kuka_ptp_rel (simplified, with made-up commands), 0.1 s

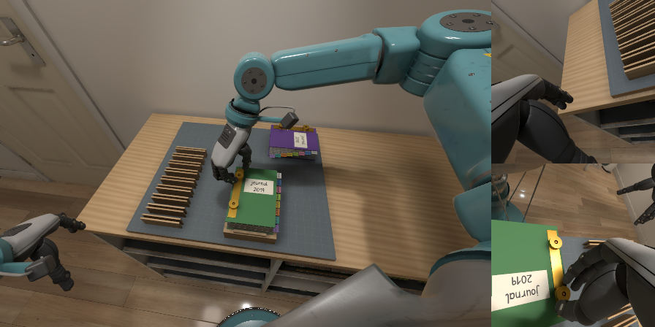R joints 110 41 -103 109 108 -64 -41, 447 -129 129, 6 -26 -96, -22 94 -26, 23, tips 14 28 124, 24 66 125, 7 66 125. L joints 25 32 -12 144 27 -114 35, 411 237 102, -8 0 -100, -100 0 8, 96, tips 15 12 123, 21 -106 124, 4 -106 125. Torso joints 220. Base. Head -23 50. Camera 176 -30 508, 59 -25 -77, -39 -92 0

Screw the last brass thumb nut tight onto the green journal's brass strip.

R: PTP_REL {A1 -2.11, A2 -1.72, A3 2.15, A4 -3.62, A5 3.05, A6 -5.65, A7 -13.01}
R: GRIP(23.3)
